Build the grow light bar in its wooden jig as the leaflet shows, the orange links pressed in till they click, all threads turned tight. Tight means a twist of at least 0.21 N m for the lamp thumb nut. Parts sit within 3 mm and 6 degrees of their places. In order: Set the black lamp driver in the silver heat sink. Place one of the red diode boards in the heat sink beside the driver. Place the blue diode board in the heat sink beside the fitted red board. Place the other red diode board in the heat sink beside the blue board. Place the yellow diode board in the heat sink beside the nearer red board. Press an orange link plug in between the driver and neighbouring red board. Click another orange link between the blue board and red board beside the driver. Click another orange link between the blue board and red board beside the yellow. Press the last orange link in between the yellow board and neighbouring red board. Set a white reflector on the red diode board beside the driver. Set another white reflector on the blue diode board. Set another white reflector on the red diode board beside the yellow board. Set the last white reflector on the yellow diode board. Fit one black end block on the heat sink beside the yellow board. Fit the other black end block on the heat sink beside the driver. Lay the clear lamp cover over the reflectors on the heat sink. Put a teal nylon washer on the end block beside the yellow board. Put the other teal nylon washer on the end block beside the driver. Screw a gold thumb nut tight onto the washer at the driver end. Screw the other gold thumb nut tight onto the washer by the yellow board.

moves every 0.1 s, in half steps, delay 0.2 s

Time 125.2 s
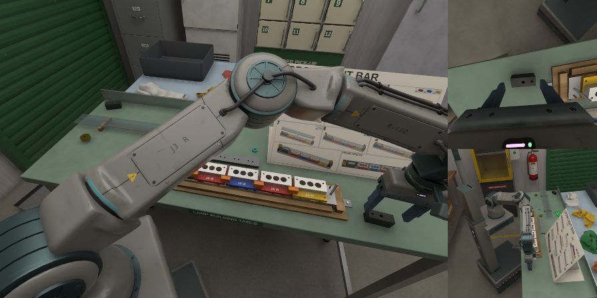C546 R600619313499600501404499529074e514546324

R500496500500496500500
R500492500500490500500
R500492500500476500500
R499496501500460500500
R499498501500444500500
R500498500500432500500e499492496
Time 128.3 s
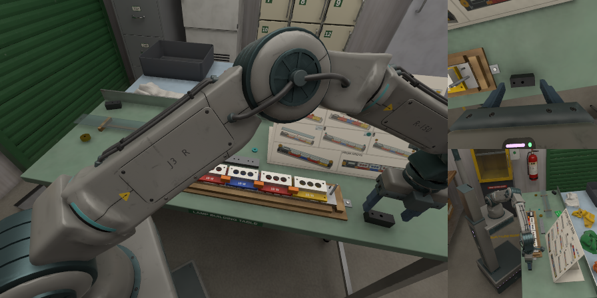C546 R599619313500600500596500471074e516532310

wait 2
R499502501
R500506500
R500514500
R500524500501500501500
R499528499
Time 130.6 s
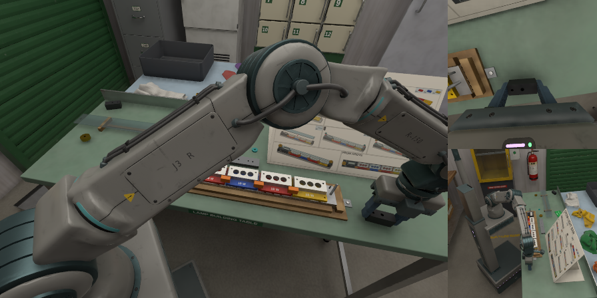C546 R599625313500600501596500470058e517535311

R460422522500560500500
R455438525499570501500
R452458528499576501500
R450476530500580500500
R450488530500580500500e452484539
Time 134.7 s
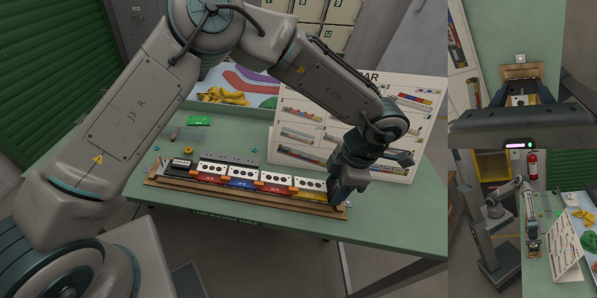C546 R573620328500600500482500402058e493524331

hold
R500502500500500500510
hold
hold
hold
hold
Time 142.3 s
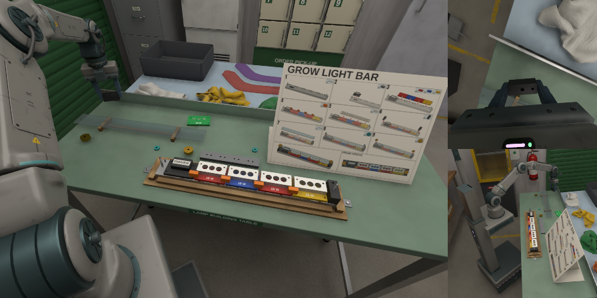C546 R391611430500600501594500533058e404533347

R575482405499464499500
R577492404499464499500
R578498403499464499500e541434436
R578498403499464499500e543442438
R578500403500464500500e547448437
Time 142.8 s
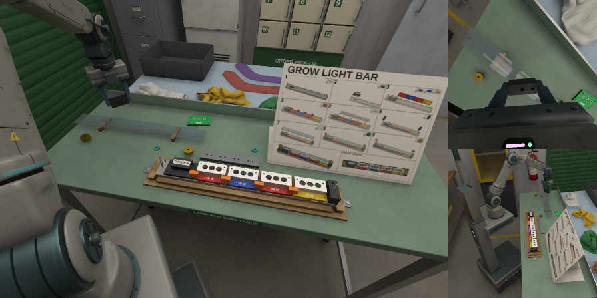C546 R411604405500600501579500562058e415507329

R578500403499464501500
R575500403497464500500
R575498403499464499500
R575498403499464499500
R575500403500466500500
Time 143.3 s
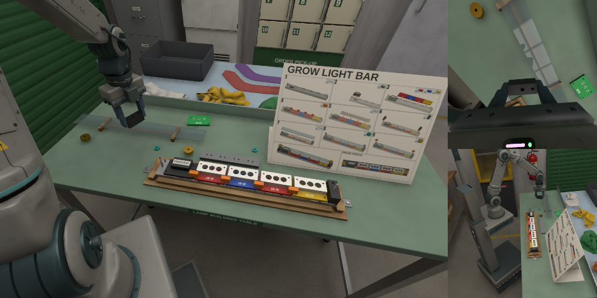C546 R432604379499600501554500584058e428493312

R572500408500466500500
R565500415499468499500
R553504434499474499500
R538508453499482499500
R521512473499490499500
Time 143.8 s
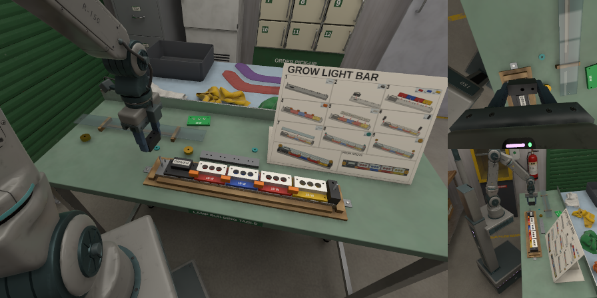C546 R451604355499600501525500597058e439485294

R510514487500496500500
R503512497
hold
hold
R500500500
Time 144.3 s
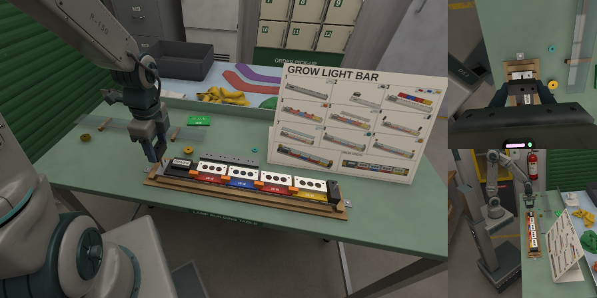C546 R456607350500600500518500598058e441485291

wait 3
R500502500
R500506500
R500510500
R500512500
R499512499
R500512500
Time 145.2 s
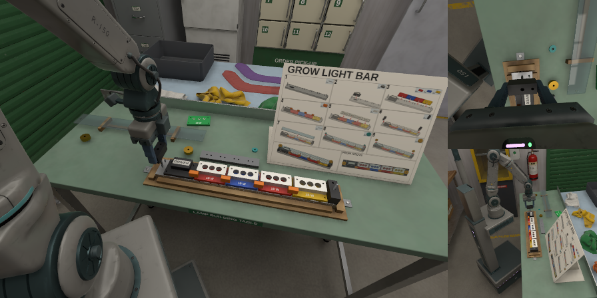C546 R456608350500600500519500598058e441485293

R501510499
R500510500
R500510500
R500512500
R500512500
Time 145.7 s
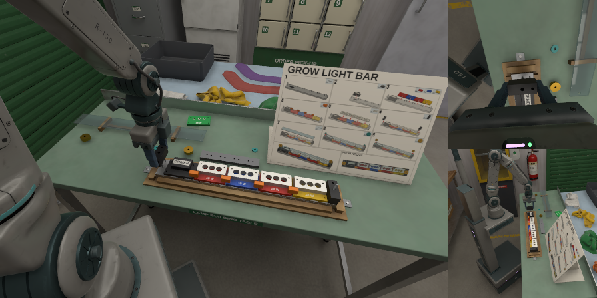C546 R456612350500600500519500598058e441486295

R500512500
R500510500
R500510500
R500512500
R500512500
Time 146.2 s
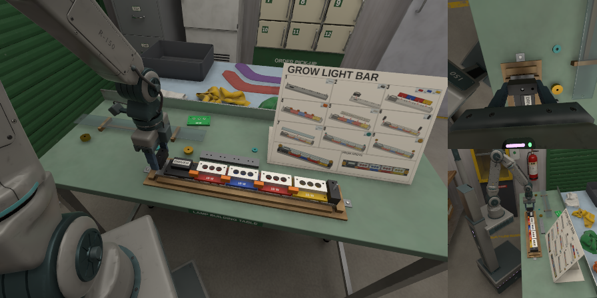C546 R455615350499600500519500598058e440487298

R500510500
R501510499
R501512499
R500512500
R500510500
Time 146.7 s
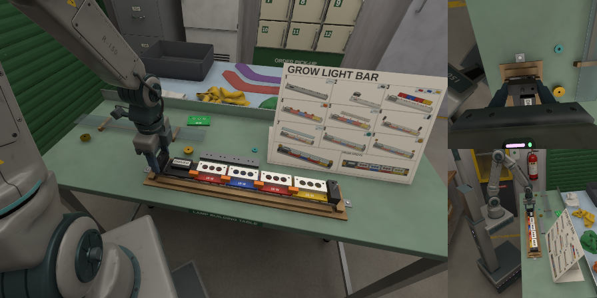C546 R456618350499600500519500598058e440488302

R500508500
hold
hold
hold
R500500500500500500510
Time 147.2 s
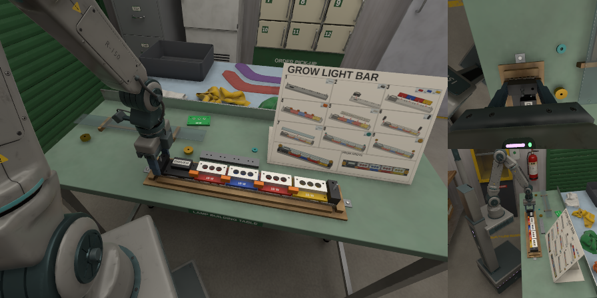C546 R455620350499600500519500598058e440488304

hold
hold
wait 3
R500490500
R499476501
R497454503
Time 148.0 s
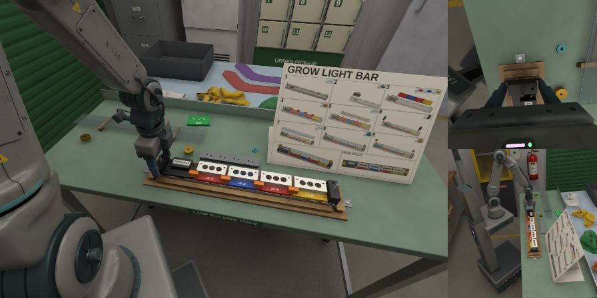C546 R455620350499600500519500598068e440488304

R493440510
R483446528
R469464551500500500506
R453482578
R439492595
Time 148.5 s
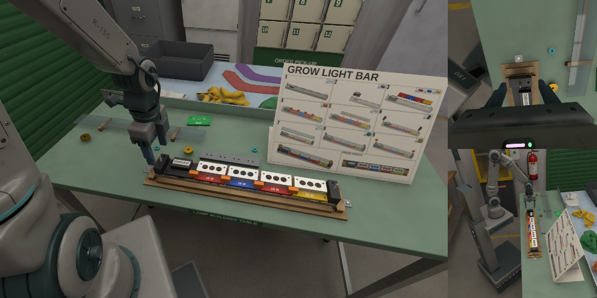C546 R454609353500600501519500598068e440486295

R432498604
R430504609e456534578
R432514610
R433526606
R443540590
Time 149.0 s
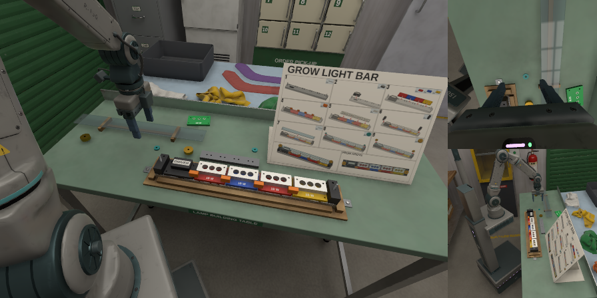C546 R438606377500600500519500598074e432491310

R456544569
R473538544
R487526524
R496512510
R499504501
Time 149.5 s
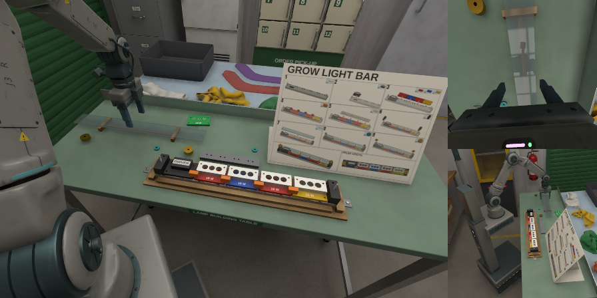C546 R423615398500600500519500598074e423504328

hold
hold
hold
R500504500
R500508500
R500520500499498499500
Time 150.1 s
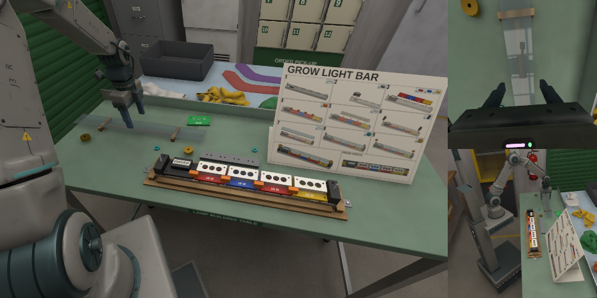C546 R423617400499600500519500598074e423505330

R500530500
R500534500
R501532499
R501524499
R500512500
